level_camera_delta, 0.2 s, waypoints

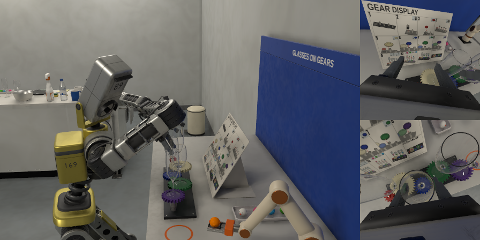R -46 563 1314, 50 87 -7, -13 -1 -99, 62. L -13 527 1501, 81 50 -30, -34 0 -94, 79. Base. Camera 769, -1 31 95, 100 2 0

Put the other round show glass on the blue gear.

R500505500500500500498 B500500500
